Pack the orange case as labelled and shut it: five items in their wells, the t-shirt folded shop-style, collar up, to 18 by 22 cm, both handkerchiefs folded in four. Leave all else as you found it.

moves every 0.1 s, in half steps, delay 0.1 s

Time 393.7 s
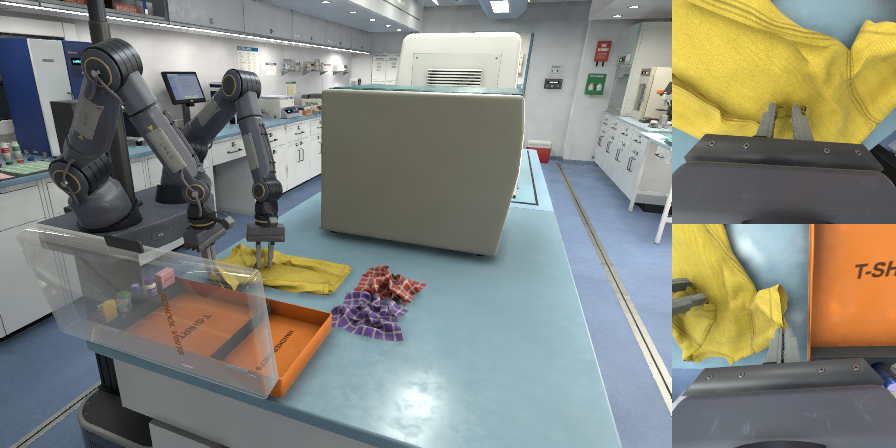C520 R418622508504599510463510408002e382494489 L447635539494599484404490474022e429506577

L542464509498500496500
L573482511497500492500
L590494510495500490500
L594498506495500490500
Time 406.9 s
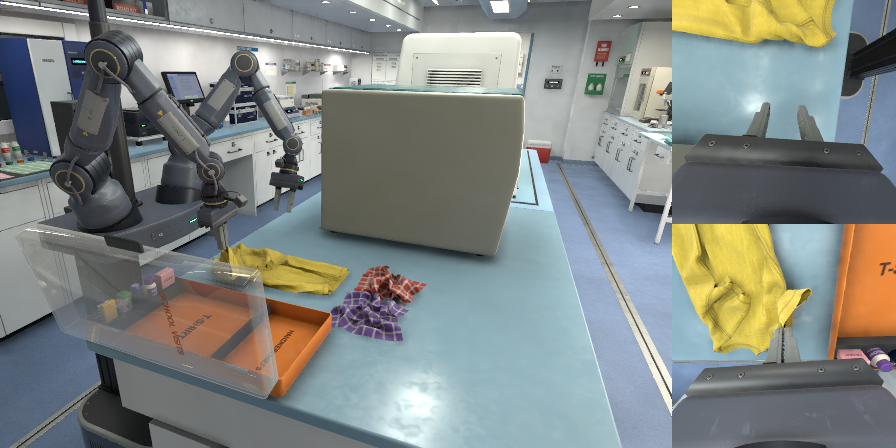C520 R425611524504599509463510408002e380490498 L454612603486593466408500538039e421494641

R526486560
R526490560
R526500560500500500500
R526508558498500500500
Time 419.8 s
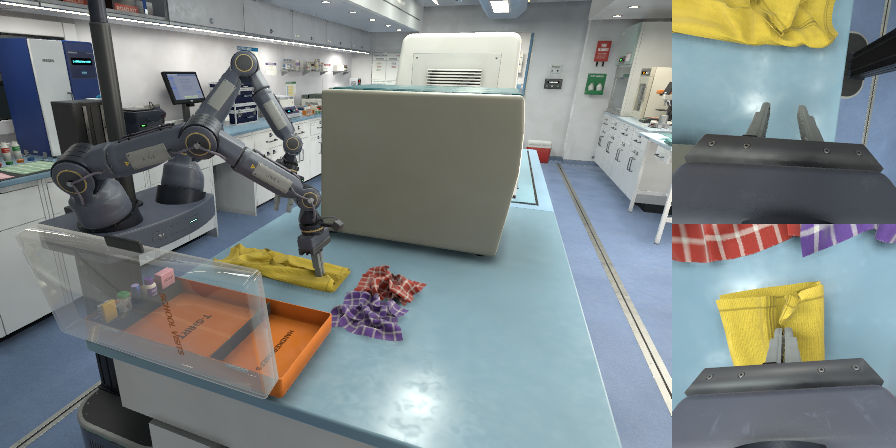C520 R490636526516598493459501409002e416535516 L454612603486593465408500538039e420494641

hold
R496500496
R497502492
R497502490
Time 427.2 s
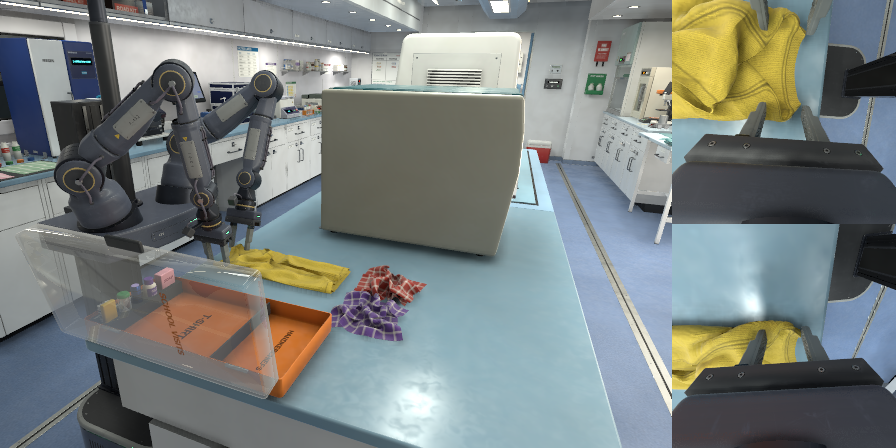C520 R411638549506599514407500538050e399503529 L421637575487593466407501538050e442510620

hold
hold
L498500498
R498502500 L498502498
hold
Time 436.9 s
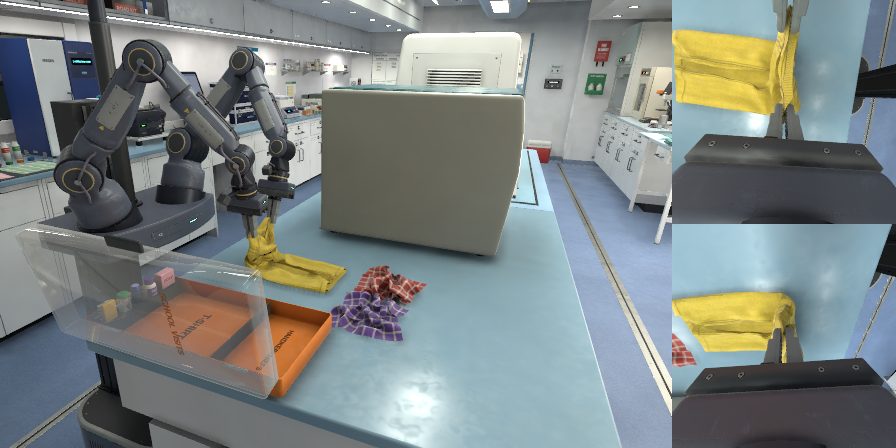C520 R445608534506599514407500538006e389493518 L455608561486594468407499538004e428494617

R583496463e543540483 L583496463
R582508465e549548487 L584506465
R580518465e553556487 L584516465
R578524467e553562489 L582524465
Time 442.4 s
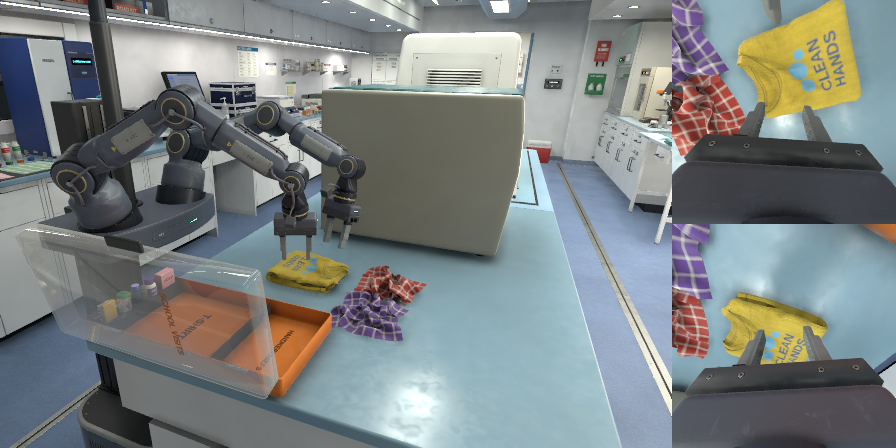C520 R473617516501599512401502489050e406513509 L500617539481597483435501576051e449530590

R474494504497472488500 L493494486499526486500
R478496505497472488500 L495496484499528486500
R480496505495470488500 L493498482499528486497
R482496507495470490500 L493498482501526488500
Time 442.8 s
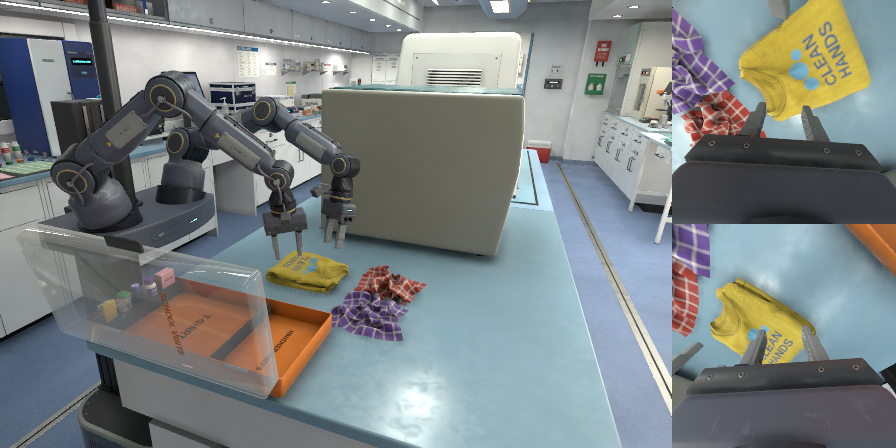C520 R468616517508599510406511468050e402507508 L499616536487598485453507588048e448527588

R482498507493470491497 L491498481503528488500
R482500507493470491500 L488500475505528488500
R483502511492470493500 L484502471507530488500
R483502511490470493500 L480504463509530491500
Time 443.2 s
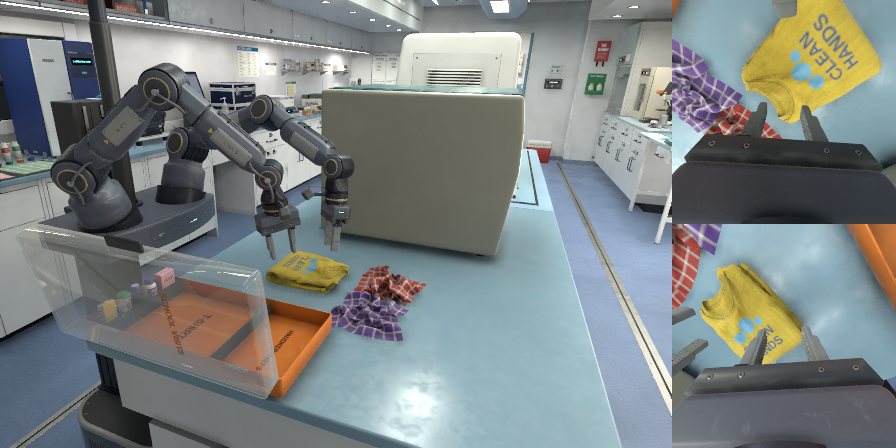C520 R465616518513599507417515446047e399504508 L497616531493599490473508596048e446527583

R485504513490470493500 L481504459509530491500
R485506513492470493500 L479506457509530489500
R487508515492470493500 L479508457509528489500
R489510513490470493500 L479510457509530489500
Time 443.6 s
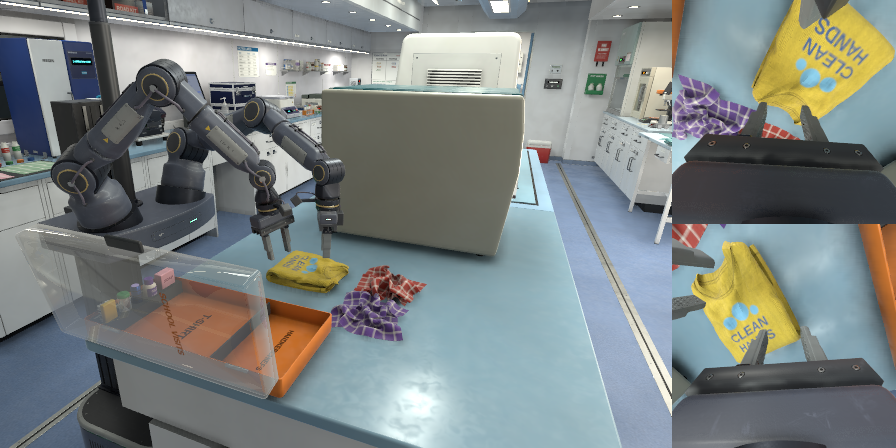C520 R461618522517598504435514426047e398503509 L493618521500600498499502600048e442529574

R491512511490470493500 L482512463507530490500
R491516509490470495500 L486514469507528490500
R493518508490472495500 L488518475509528491500
R496520506492476493500 L491518483507526490500
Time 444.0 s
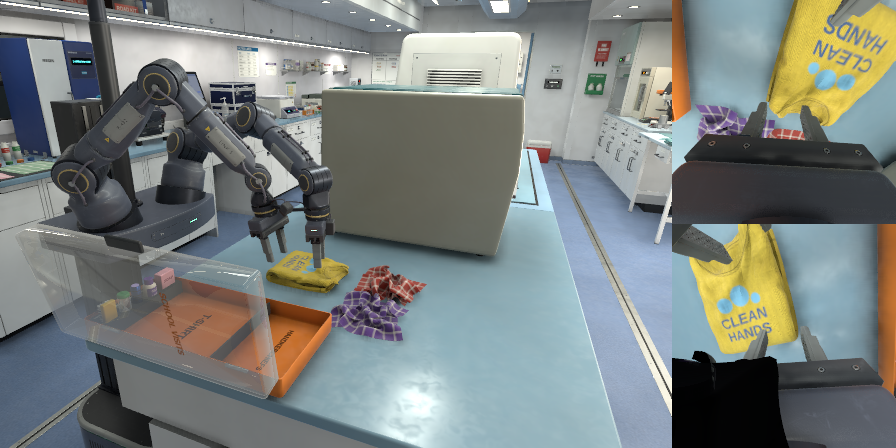C520 R460621524520598501451511413047e399503512 L490621514507600503518496598048e439532567

R498520504494480496500 L495520492505520492500
R500524502496488498500 L498524500502510496500
R500526502 L500528500
R498518500 L500518502
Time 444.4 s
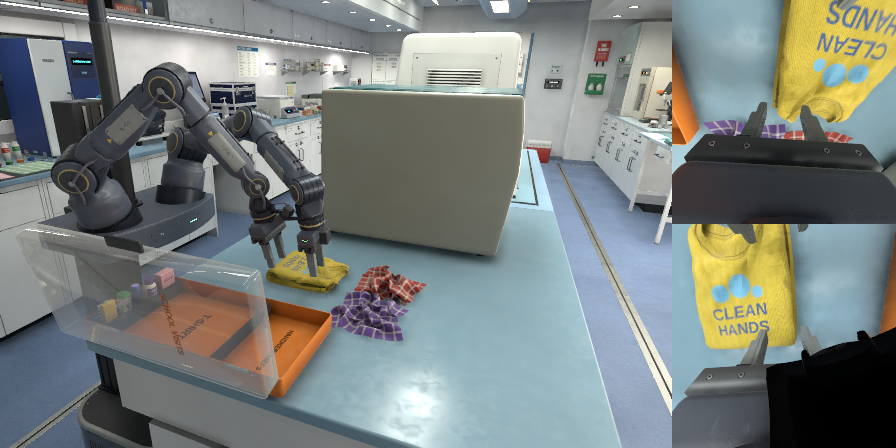C520 R460626524523597500463509408047e402506513 L489626512511599505530492595048e438535565

L498504502
hold
hold
hold
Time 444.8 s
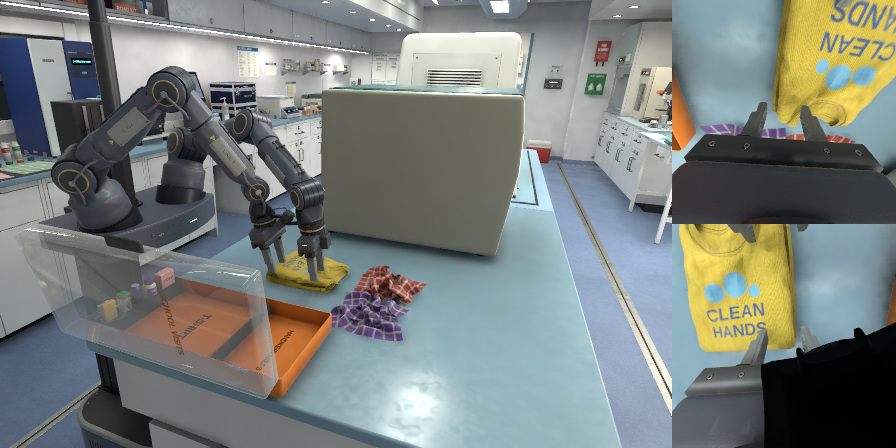C520 R460628524523597500462509408047e402507513 L489628512511599505530492595048e439535565

hold
R500498502
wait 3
R500504502 L498504500
R500512502 L498510502
R500518500 L500516502
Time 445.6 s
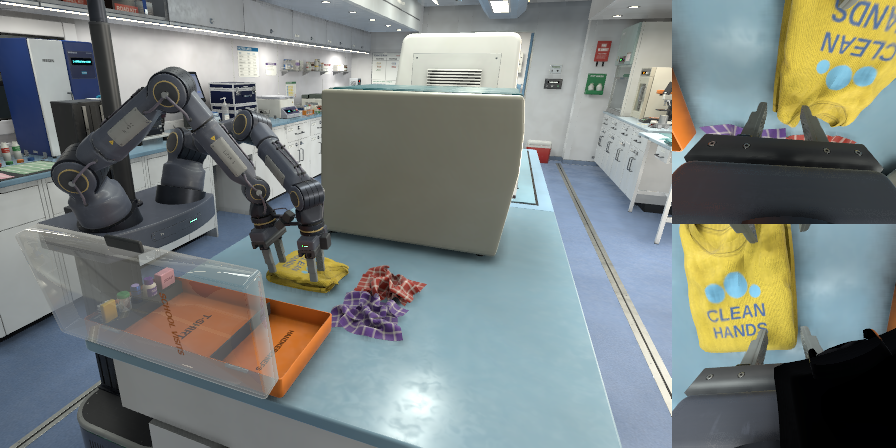C520 R460629524523597500462509408047e403508513 L489629512511599505530492595048e439536565

R500520500 L500520502
R500522500 L500522502
R500522500 L500522502
R500520500 L500520502
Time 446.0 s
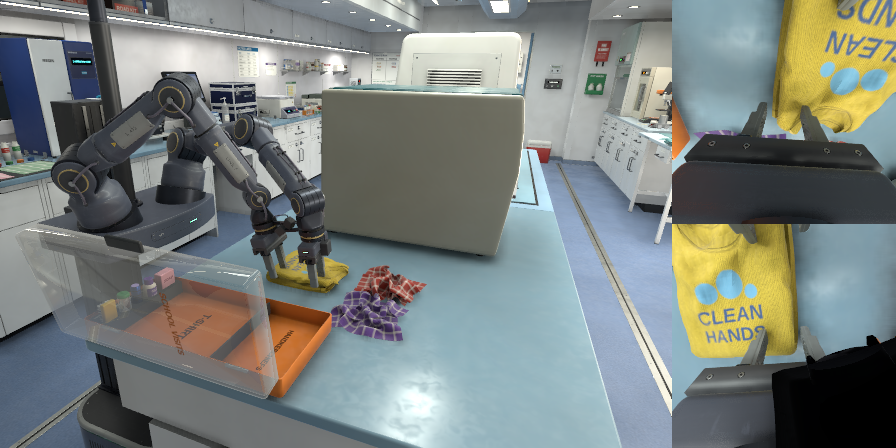C520 R461634524523597500462509408047e405511514 L490634512511599505530492595048e439539564

R498516502 L500514500
R498512502 L500510500
R500508500 L498508502
R500504500 L498504502
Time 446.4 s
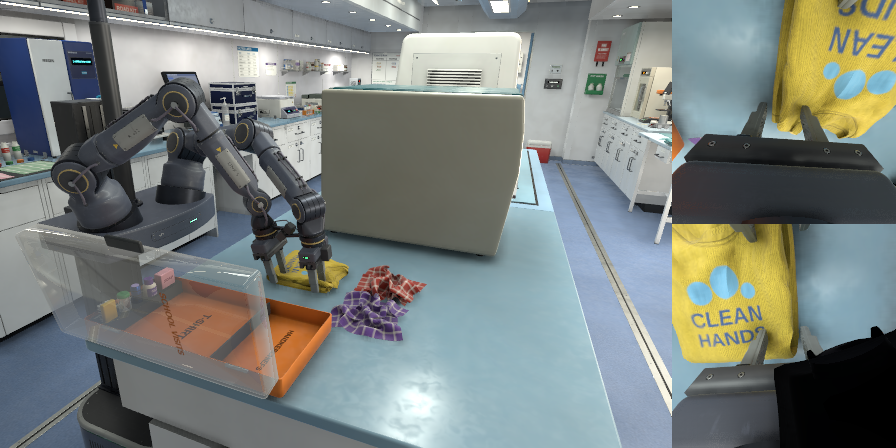C520 R461637524523597500462509408047e407513515 L490637512511599505530492595048e440542564

hold
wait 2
R498502500 L498500500
L500504500
R498502500 L500506502
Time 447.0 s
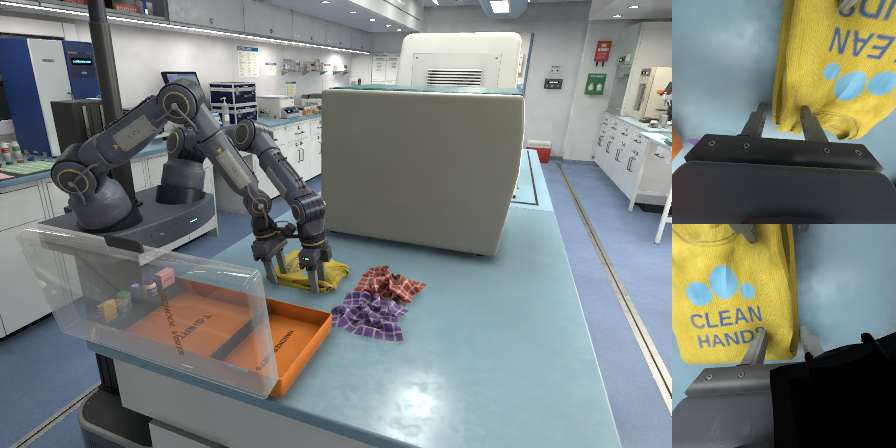C520 R461637524523597500463509408047e407514515 L490638512511599505530492595048e440542563

R500502500 L500506502
R500504502 L498506502
hold
hold
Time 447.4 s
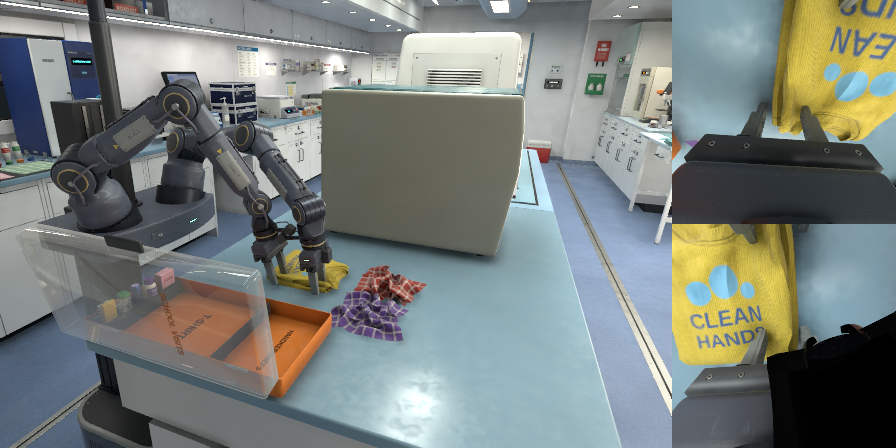C520 R461638524523597500463509408047e407514515 L490638512511599505529492595048e440543563

R498502500500500500495 L498506502500500500494
R498504500
hold
hold
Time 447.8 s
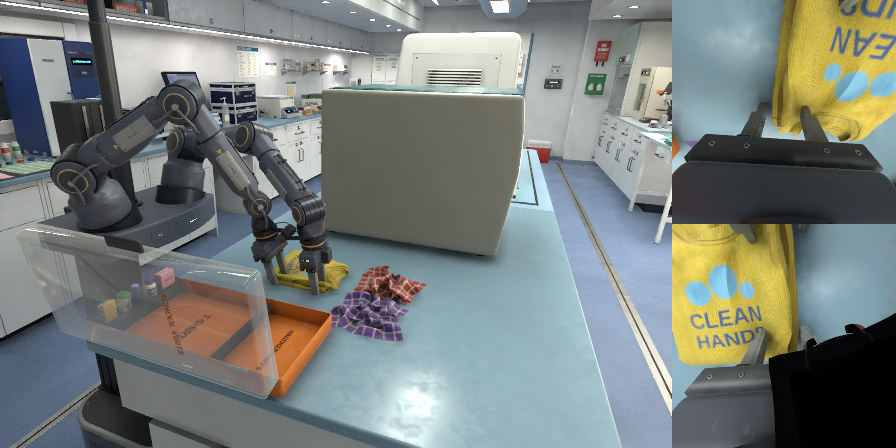C520 R461638524523597501463510408047e407514514 L490638512512599505529492595042e439543563

hold
R500504500
hold
L498506500
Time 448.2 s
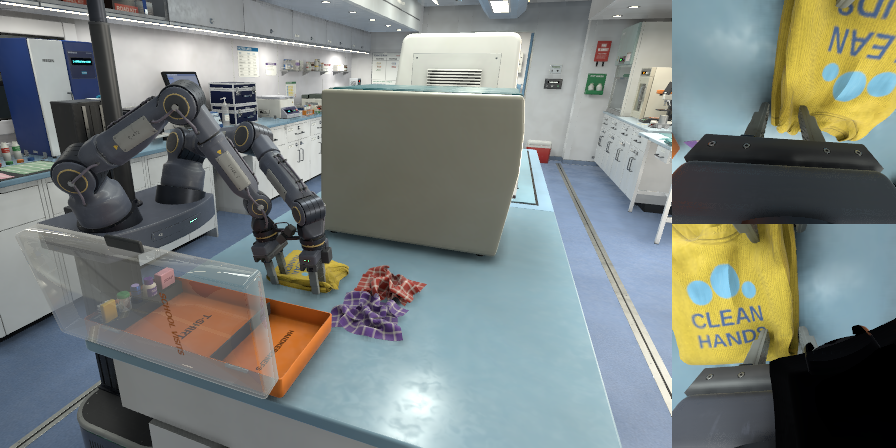C520 R461638525523597501463510408042e407514514 L490638512512599505529492595042e439543563

hold
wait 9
R498506500
R498504500
hold
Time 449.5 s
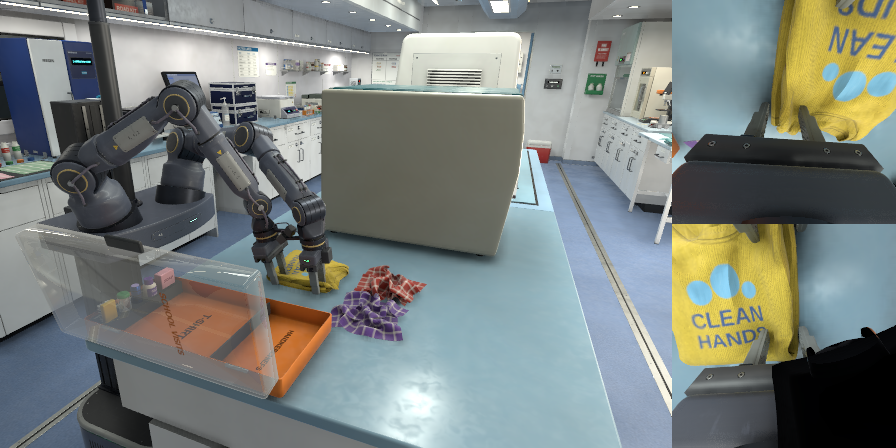C520 R461638525523597501463510408042e407515514 L490638512512599505529491595042e439544563

hold
hold
hold
hold
hold
R498506500
hold
R498504498
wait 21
R498506500498502502492 L498504500500502500494
hold
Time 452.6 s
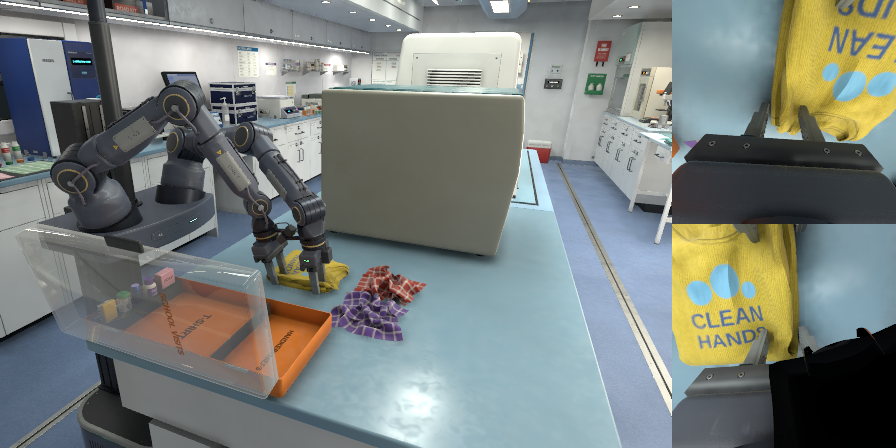C520 R461638525523597501462510408042e408515514 L490638512512599506530491595042e439544563

R498504500 L496506502498500500500
R498504500498500500504
hold
L496506500
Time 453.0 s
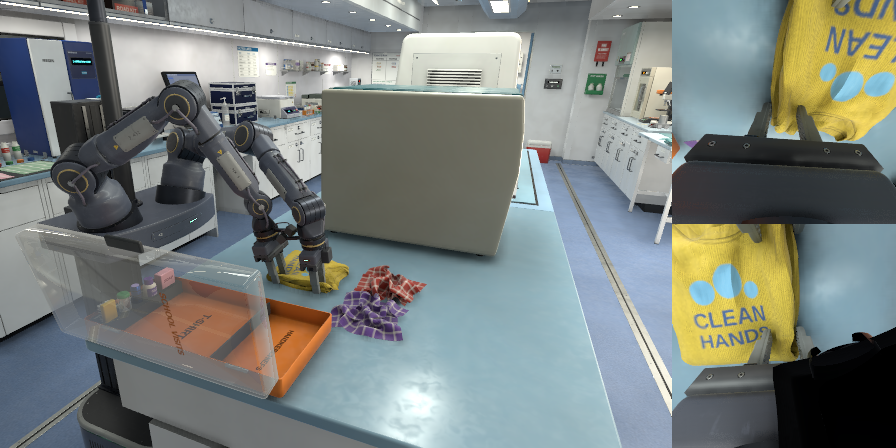C520 R462638525523597501462510408036e408514515 L491638512512599505530491595036e439543563

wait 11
L496508500
hold
R498506498 L496506500500500500497
L496506500500500500496
L496506500498500502490
L496506502498500502509
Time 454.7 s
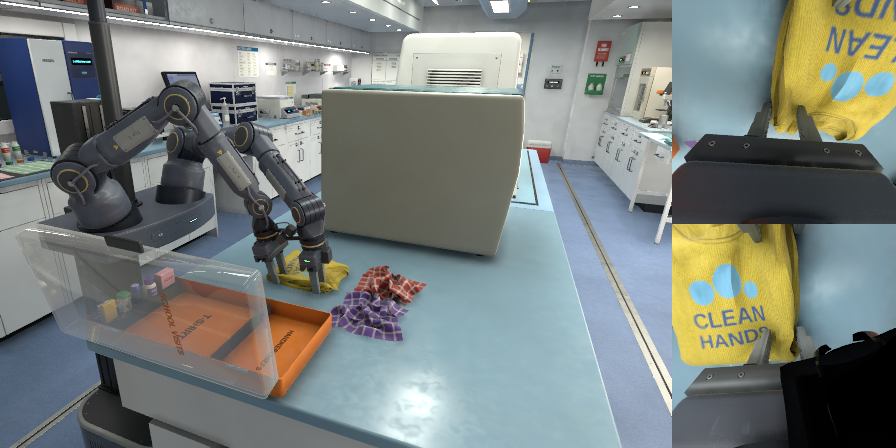C520 R462638525523597501462510408036e408515515 L491638512512599506529491595027e439544563

hold
R496504498 L496508500
hold
L496506500
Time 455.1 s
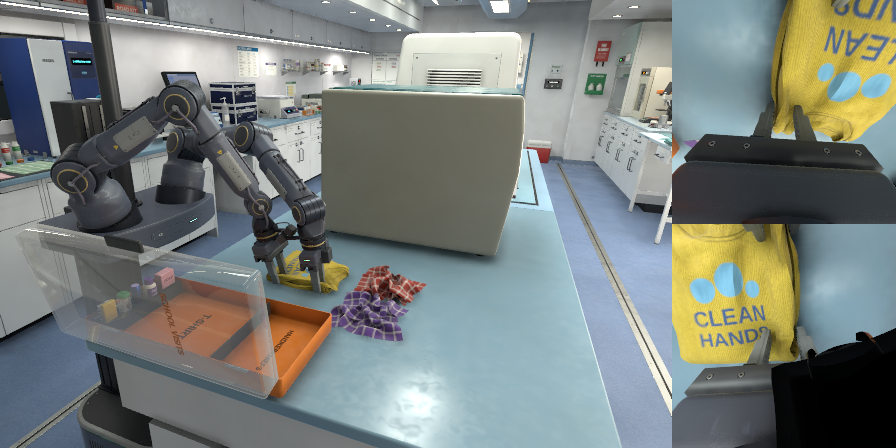C520 R462638525523597501462510408036e407515514 L491638512512599505529491595034e439544563

R498506500
R496506500498500502493 L496506502500500500493
hold
hold
R496506498500500500504
